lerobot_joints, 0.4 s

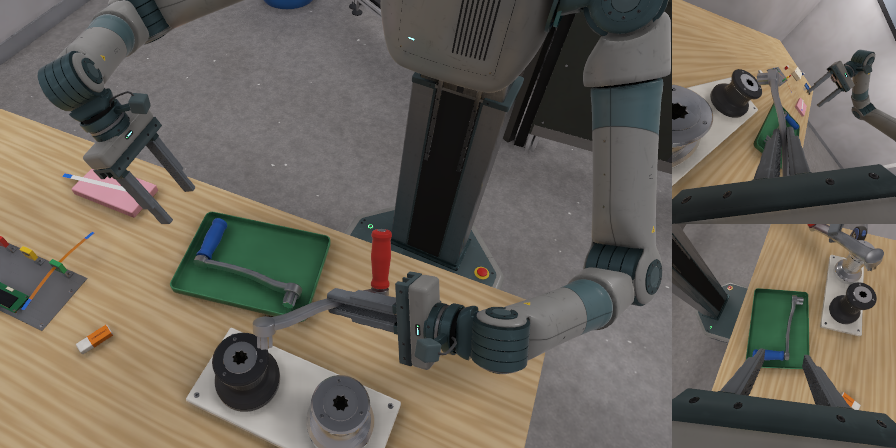R joints 45 58 -37 104 -86 95 -61, 540 -333 183, -6 43 -90, 99 15 0, 70. L joints 30 26 -28 100 -87 72 9, 578 19 173, 1 -93 -38, -46 -34 82, 12. Torso joints 771. Camera 935 207 905, -53 -29 -80, -47 88 0
{"right_j1.pos": 45.0, "right_j2.pos": 58.1, "right_j3.pos": -37.3, "right_j4.pos": 104.2, "right_j5.pos": -86.0, "right_j6.pos": 94.7, "right_j7.pos": -61.3, "right_grip.pos": 54, "left_j1.pos": 29.9, "left_j2.pos": 25.7, "left_j3.pos": -27.6, "left_j4.pos": 100.3, "left_j5.pos": -87.1, "left_j6.pos": 71.9, "left_j7.pos": 8.6, "left_grip.pos": 9, "t1.pos": 771.1}

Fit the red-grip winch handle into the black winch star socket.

{"right_j1.pos": 45.0, "right_j2.pos": 58.1, "right_j3.pos": -37.2, "right_j4.pos": 104.3, "right_j5.pos": -86.0, "right_j6.pos": 94.7, "right_j7.pos": -61.3, "right_grip.pos": 54, "left_j1.pos": 27.8, "left_j2.pos": 21.4, "left_j3.pos": -25.2, "left_j4.pos": 97.8, "left_j5.pos": -83.0, "left_j6.pos": 67.0, "left_j7.pos": 22.0, "left_grip.pos": 0, "t1.pos": 771.3}
